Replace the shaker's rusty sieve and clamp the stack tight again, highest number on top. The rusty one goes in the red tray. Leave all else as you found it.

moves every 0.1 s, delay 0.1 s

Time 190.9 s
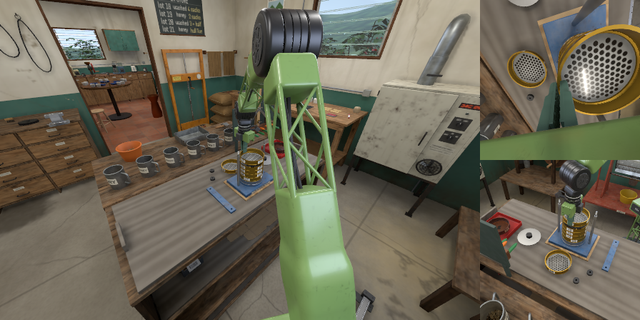C533 R503627457500600500565500424004e520500362 E490533

hold
R500503500
R500507500
R500509500
R500509500
R500505500
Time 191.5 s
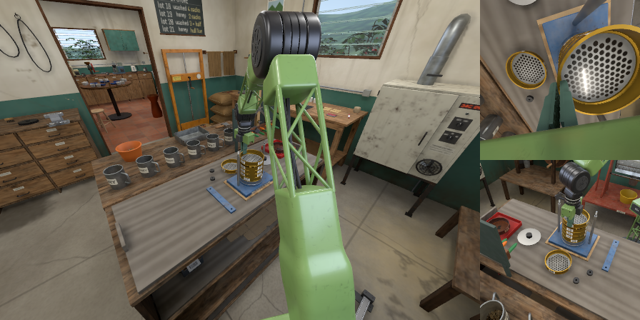C533 R503630457500600500565500424004e520501364 E490533

hold
hold
R500501500500501500515
hold
R500501500500500500500
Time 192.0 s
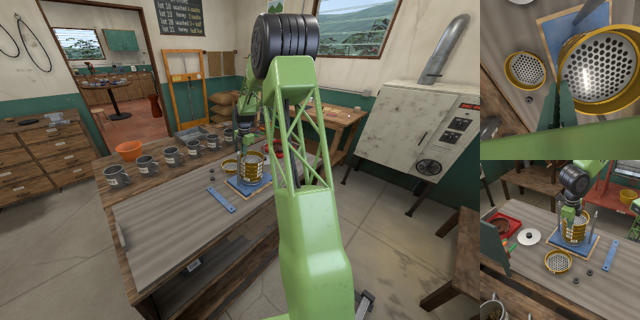C533 R503631457500600500564500424013e520501364 E490533

hold
R500494500
R500484500
R498478501
R495478505
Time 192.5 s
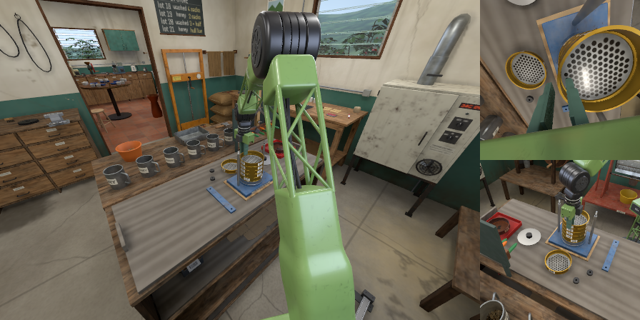C533 R503626457500600500565500424021e520500362 E490533

R486483515500500500507
R475489526
R469501533
R469515536
R472527534
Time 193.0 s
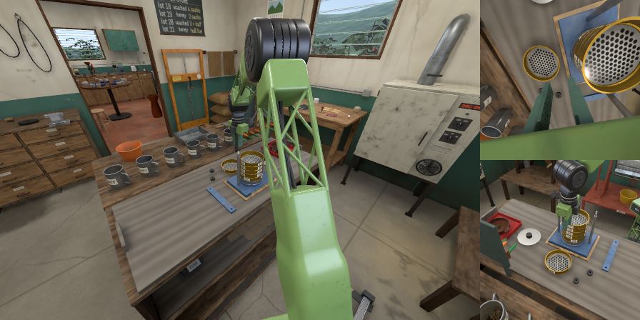C533 R493621468500600500565500424028e515504367 E490533

R475536531
R478539527
R479541526
R479542523
R482543520
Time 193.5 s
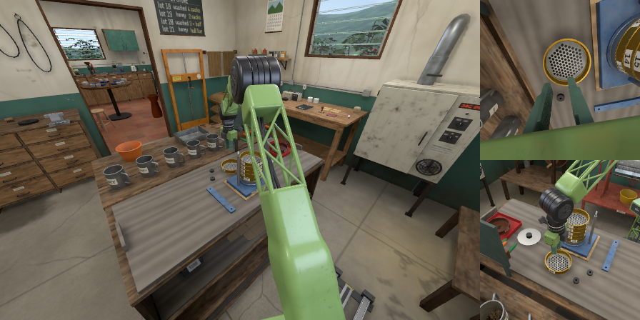C533 R479640485500600500565500424028e506523386 E490533

R487539515
R493531508
R498518502
R500507500
hold
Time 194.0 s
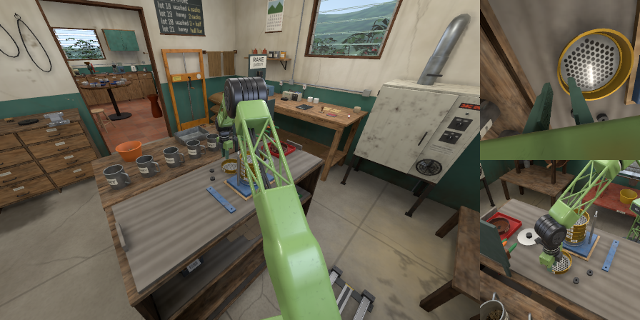C533 R473658491500600500565500424028e501536396 E490533

hold
R500508500
R500517500
R499520501
R500517500
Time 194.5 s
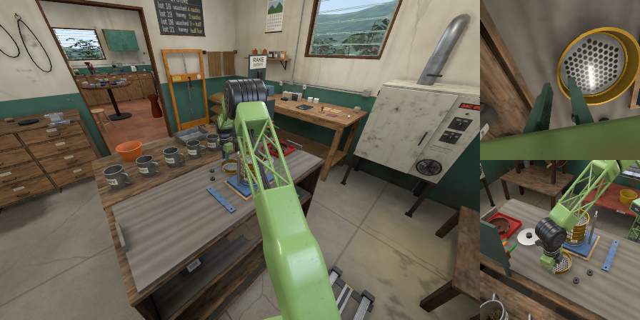C533 R473662491500600500565500424028e500537397 E490533

R500510500
hold
hold
R500500500500500500472
hold
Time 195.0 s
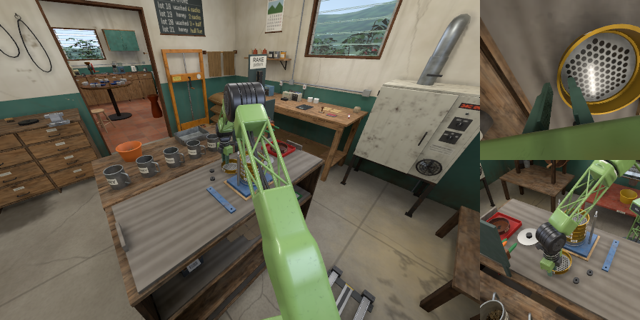C533 R473667491500600500565500424028e500540399 E490533

hold
hold
hold
hold
hold
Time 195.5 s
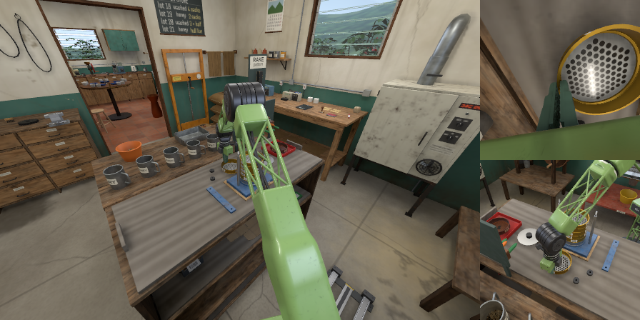C533 R473667491500600500565500424004e500540399 E490533

hold
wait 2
R500494500
R500487500
R500475499
R500465499
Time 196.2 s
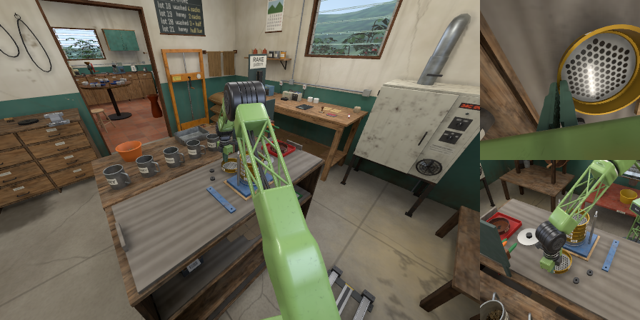C533 R473664491500600500565500424004e500538398 E490533

R500454497
R501448496
R504447493
R507448491
R511449487
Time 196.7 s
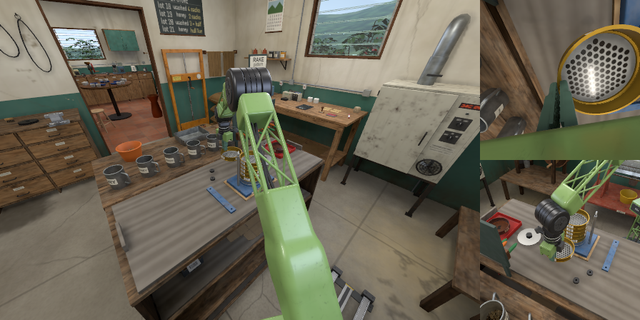C533 R474639489500600500565500424004e503526389 E490533

R515452483
R522459476
R528468470
R533481465
R535493462499500499500
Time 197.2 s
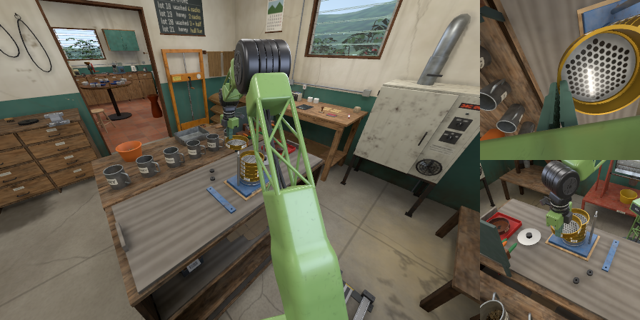C533 R484616478499600501565501424004e511510373 E490533

R535504462
R531510464
R523515474
R514516485
R506511494
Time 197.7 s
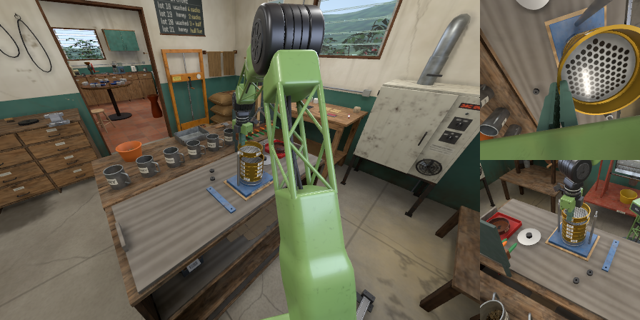C533 R502619458500600500565500424004e520498360 E490533

hold
hold
hold
hold
hold
R500503500
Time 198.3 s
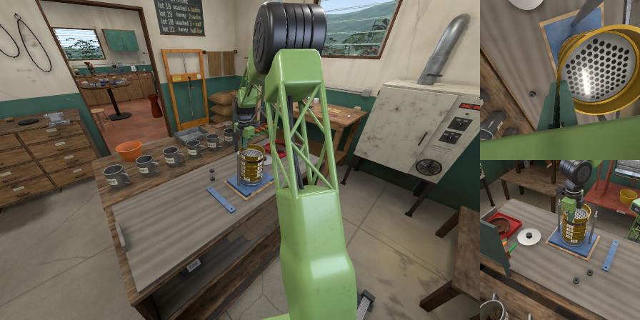C533 R503621457500600500565500424004e520498360 E490533

R500507500
R500509500
R500509500
R500505500
hold
